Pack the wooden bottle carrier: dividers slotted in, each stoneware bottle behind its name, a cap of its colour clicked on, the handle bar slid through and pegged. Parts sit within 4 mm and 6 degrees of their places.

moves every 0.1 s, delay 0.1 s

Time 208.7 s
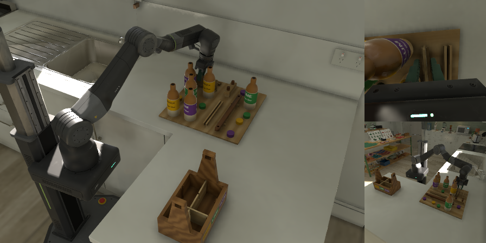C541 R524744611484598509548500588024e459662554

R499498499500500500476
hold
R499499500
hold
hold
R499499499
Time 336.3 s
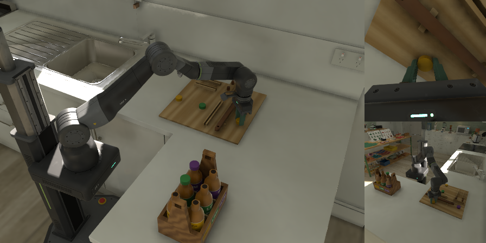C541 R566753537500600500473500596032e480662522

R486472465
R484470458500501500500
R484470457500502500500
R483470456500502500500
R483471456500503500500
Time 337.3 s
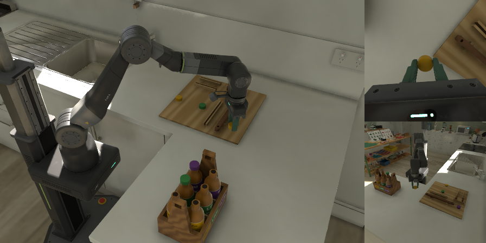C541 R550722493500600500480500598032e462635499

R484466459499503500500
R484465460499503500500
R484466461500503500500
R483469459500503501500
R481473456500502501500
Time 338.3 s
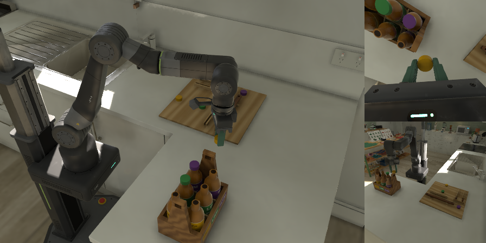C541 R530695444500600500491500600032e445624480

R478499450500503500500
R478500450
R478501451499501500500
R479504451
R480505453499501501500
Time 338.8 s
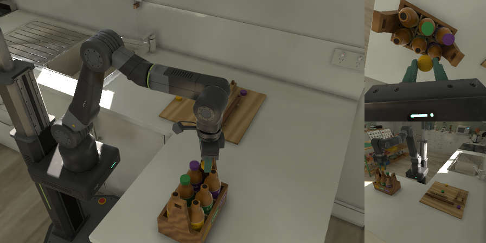C541 R518696417500600500495500600032e442624469

R483505461
R486505470
R490505480
R494504489
R497502496
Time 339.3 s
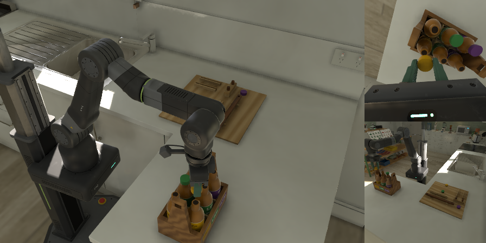C541 R511699399500600500495500600032e443627460

hold
hold
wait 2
R500499502
R500500503
R500500502
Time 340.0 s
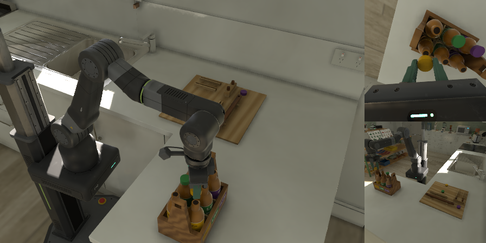C541 R511699399499600500495500600032e443627460

hold
hold
hold
R499504501
R499510501
R499515501500500499500
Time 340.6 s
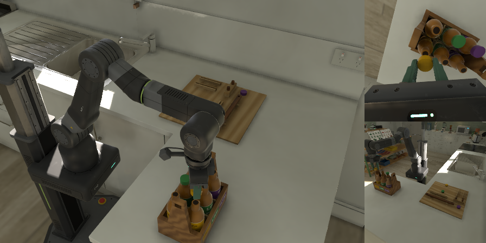C541 R511700399499600500495500600032e443627460

R499517501
R498518501
R499518501
R499516501
R499513501
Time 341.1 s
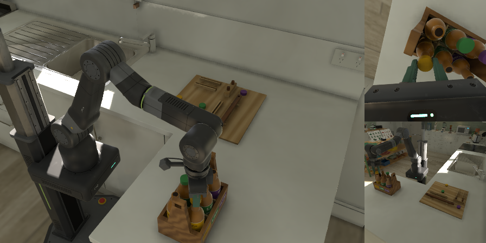C541 R511711399500600500495500600032e444628459

R499509501
R499507501
R499508501
R499509501
R499511501
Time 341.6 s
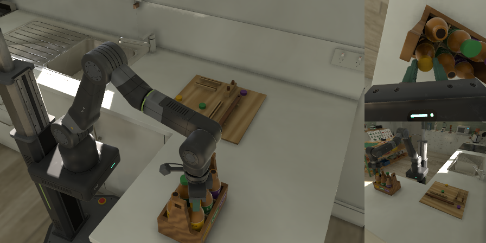C541 R511715399501600500495500600032e445629458

R499513501
R499513501
hold
hold
R499506501
R499499501
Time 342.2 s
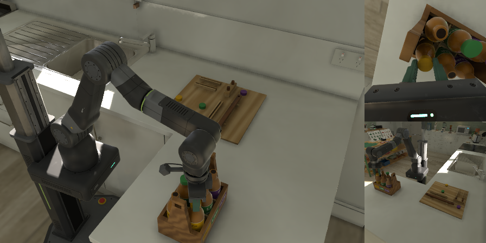C541 R511716399501600499495501600032e445629458

R499493501
R498488501
R498489501
hold
hold
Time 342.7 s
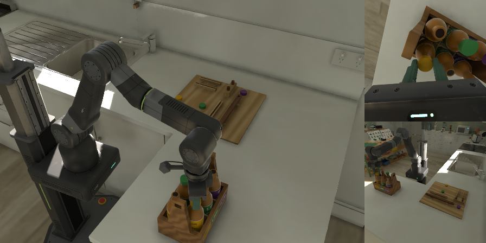C541 R511713399500600500495500600032e444628459

hold
R500501500
R500505499
R500505499
R500502500
R499498501
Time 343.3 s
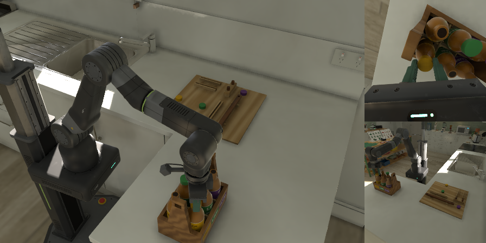C541 R511715398500600500495500600032e445629458

hold
R499498501
hold
R499500501500500500512
R499499501
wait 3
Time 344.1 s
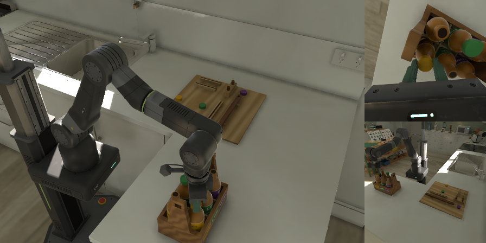C541 R511716398500600500495500600032e445629458

hold
hold
hold
R499492501
R500484503
R501479512
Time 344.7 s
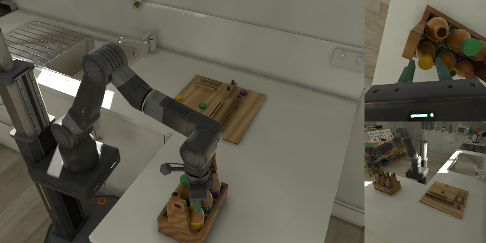C541 R511713398500600500495500600044e445629458

R502477523500500500508
R504476535
R506476544
R506478549
R505481551
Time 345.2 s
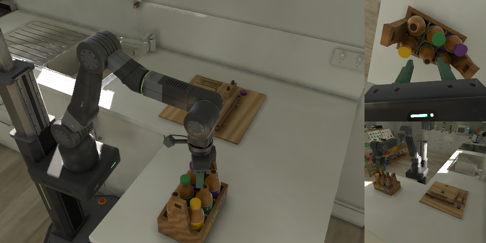C541 R514701415500600500495500600052e440624467

R505484551501501500500
R505487551
R505492552
R504496553500500500500
R504503553
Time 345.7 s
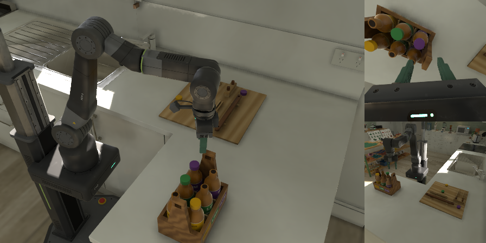C541 R517695441500600500496500600052e434619479

R503508552
R502513551501501500500
R502516550
R502518549
R502520548
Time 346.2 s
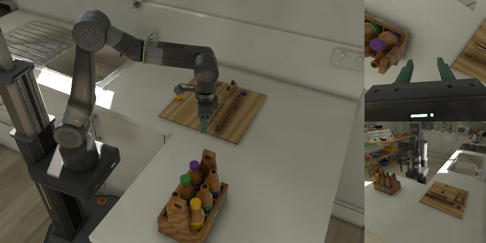C541 R520701472500600500497500600052e432618488

R501522548
R501522548500501500500
R501522548
R501522548
R501520547501500499500
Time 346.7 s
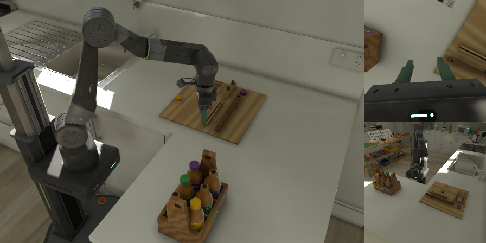C541 R521714499499600499498501600052e435619497

R501520548
R501520548
R502520548
R502519548
R502519549501501500500
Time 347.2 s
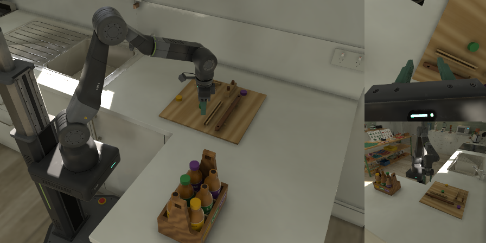C541 R522724523500600500498500600052e441623508

R502519548
R502519548
R501519548
R501519547
R502518542
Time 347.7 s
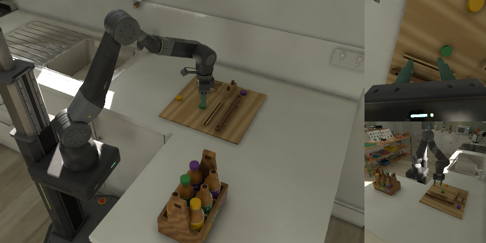C541 R524736553500600500499500600052e448631522

R501516534
R500512522
R500508512
R499503505
R499500501
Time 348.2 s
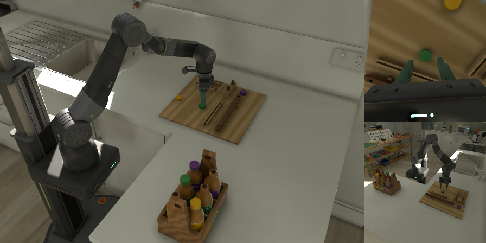C541 R525744567500600500499500600052e452639532

hold
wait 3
R499499498
hold
hold
R499499499
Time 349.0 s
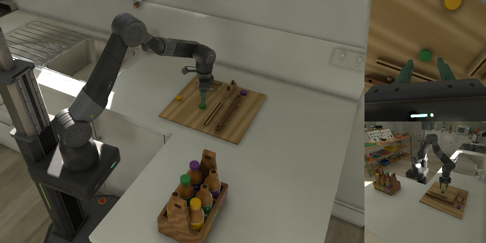C541 R525744567500600500499500600052e452639532

hold
R499500499
R499507500
R499515500500499499500
R499519499
R498520499
R499517499
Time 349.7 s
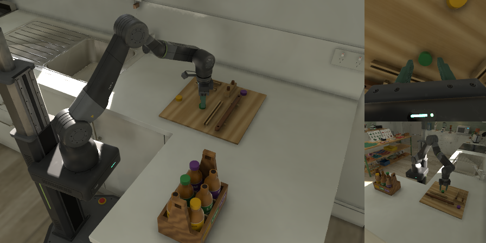C541 R525750567501600500498500600052e454640534

R499511500
R499505499
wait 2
R499499499500500500460
R499499500500500500460
R499499500500500500460
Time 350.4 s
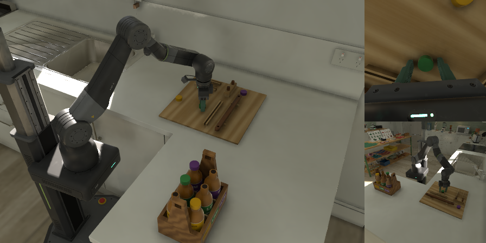C541 R525755567501600500498500600052e456643535

hold
R499499499500500500460
R499499499500500500490
R499499499500500500490
R499499500500500500490
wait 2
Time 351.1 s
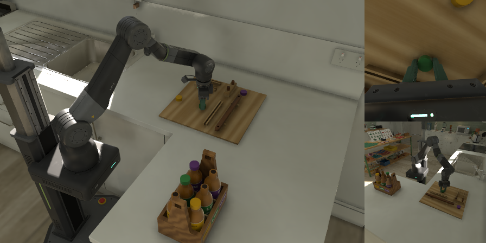C541 R525755567500600500498500600032e456643535

R499499499
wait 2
R499492495
R499485488
R498479473
R497475460
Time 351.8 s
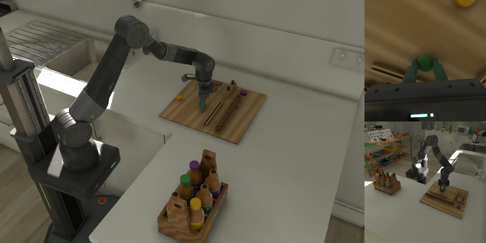C541 R525751563500600500498500600032e455641533

R497473453
R497473452
R497473452
R497473452
R497473451
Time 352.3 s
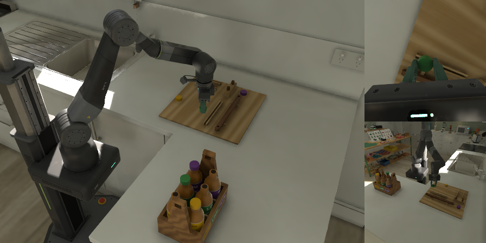C541 R524736537500600501498499600032e448630518

R498473452499499500500
R498472452
R498470453
R498469454
R498468455500499500500
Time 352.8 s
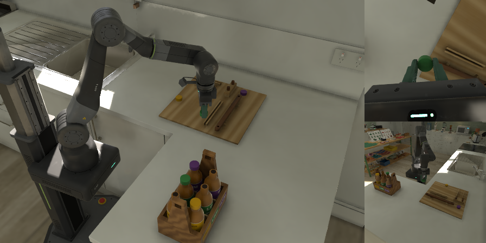C541 R523721511500600500497500600032e440622504

R499467456
R499466456
R499468455
R499471453
R499476450499499500500
